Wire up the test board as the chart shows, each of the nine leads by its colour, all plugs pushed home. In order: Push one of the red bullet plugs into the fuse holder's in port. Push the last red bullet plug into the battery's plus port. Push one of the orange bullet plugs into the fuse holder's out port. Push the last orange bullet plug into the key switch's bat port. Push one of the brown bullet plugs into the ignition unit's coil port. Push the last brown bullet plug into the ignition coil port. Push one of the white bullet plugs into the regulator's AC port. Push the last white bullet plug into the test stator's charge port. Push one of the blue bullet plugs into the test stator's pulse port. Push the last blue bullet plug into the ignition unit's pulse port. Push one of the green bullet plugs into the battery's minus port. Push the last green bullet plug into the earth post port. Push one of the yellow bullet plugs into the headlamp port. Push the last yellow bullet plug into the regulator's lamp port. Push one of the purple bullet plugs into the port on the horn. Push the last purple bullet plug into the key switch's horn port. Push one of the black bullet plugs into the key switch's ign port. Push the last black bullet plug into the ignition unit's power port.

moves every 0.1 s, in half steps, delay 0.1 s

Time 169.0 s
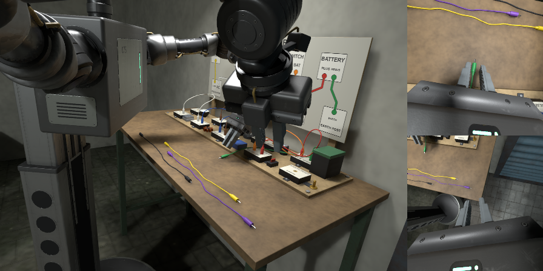C519 R530539350529585544584500446020e457489287 L528594482452584476456500590021e525497539

L499538503499498503500
L500530500
L498520501
L500512500
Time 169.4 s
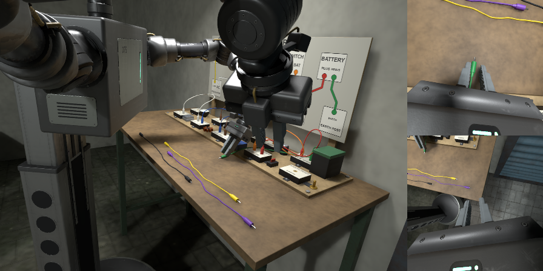C519 R530539350529585544584500446020e457489287 L527600483450583475455500589021e526504539

L500508500
hold
hold
hold
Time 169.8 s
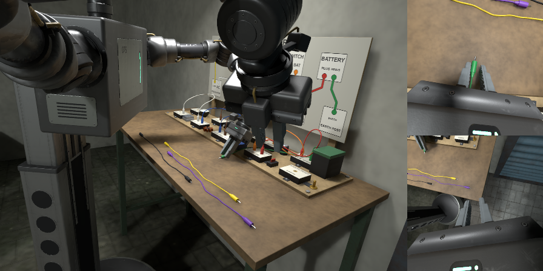C519 R530539350529585544584500446020e457489287 L527602483451583475455500589021e526505539

L500498500500500500479
hold
hold
hold
hold
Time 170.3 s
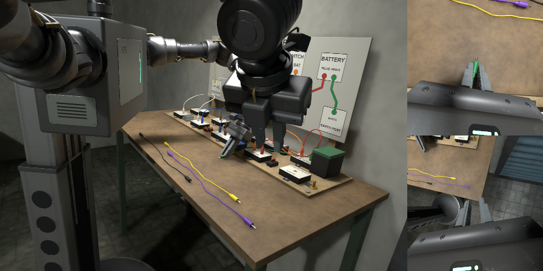C519 R530539350529585544584500446020e457489287 L527602483451583475455500589011e526505539

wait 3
L500468500
L501436497502500493500
L517408488506506475500
L534402476510512456500
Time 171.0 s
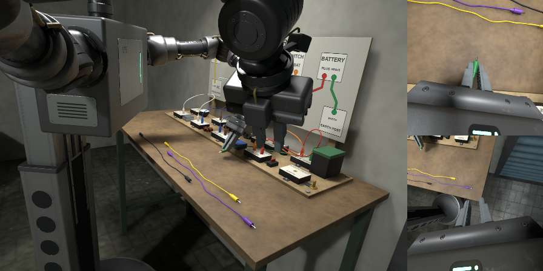C519 R530539350529585544584500446020e457489287 L528594482454585476455501589011e525500540

L558418455514516442500
L579446441518518435500
L594470434517518433500
L598484433517518431500
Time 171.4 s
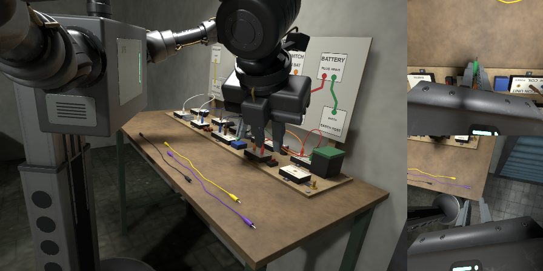C519 R530539350529585544584500446020e457489287 L539579475486598488466506594011e524483533

L599490432517518431500
L599490432517518431500e506484386
L599490430517518431500
L599492430515516432500
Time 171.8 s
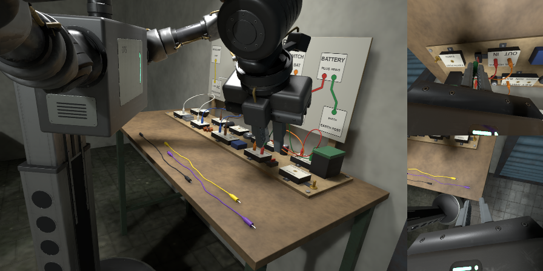C519 R530539350529585544584500446020e457489287 L563576459539592500484506599011e526477511

L594504434513514440500e508548404
L587518441511512452500e513572426
L559538463507508472500e516580461
L530548483e515570489
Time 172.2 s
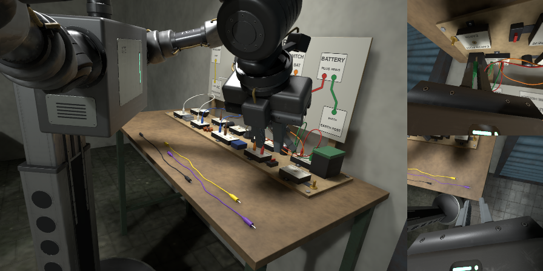C519 R530539350529585544584500446020e457489287 L581577446570571503495500600011e528485491

L509542497e511550501
L501528502
L498516501
hold
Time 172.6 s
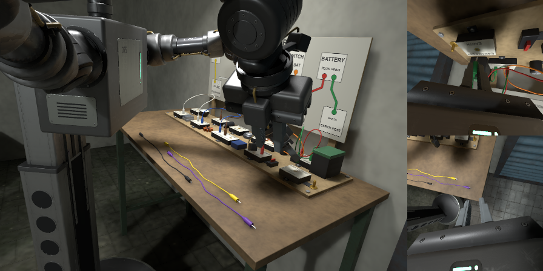C519 R530539350529585544584500446020e457489287 L583585445572569503496500600011e530496489

L500504500
hold
hold
hold
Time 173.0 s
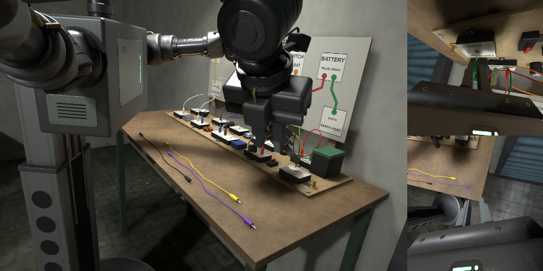C519 R530539350529585544584500446020e457489287 L584586444572569503496500600011e530497489

hold
L500508500499500496500
L499516498496500495500
L499520498
L500520500
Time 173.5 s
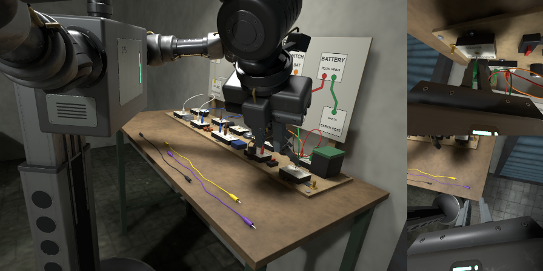C519 R530539350529585544584500446020e457489287 L583587444573568502496501600011e530498489

L500520500
L498522501e504526505
L501526502e506532506
L501528502e506532506
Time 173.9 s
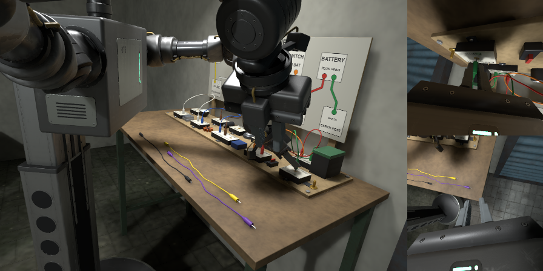C519 R530539350529585544584500446020e457490287 L584590444574567502496502600011e531502489

L501526502e504524505
L501524502
L501514502
L501508502
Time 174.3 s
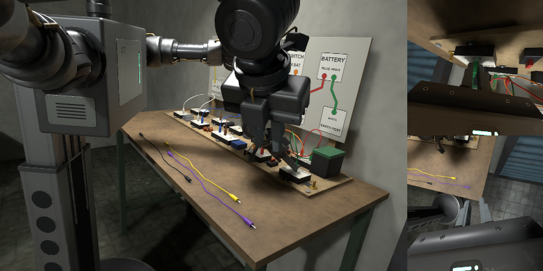C519 R529539350529585544584500446020e457490287 L583592444575566502496502600011e531506490

L501506502
hold
hold
L501506502501500502510
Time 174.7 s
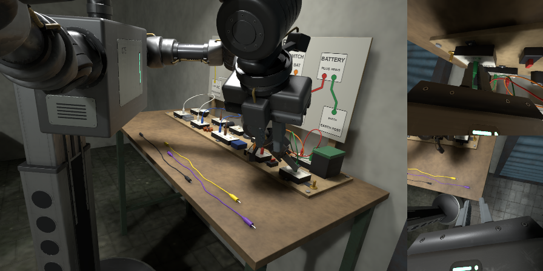C519 R530539350529585544584500446020e457490287 L584592444574567502496502600011e531505490

L501506502501500502509
hold
hold
L494496502
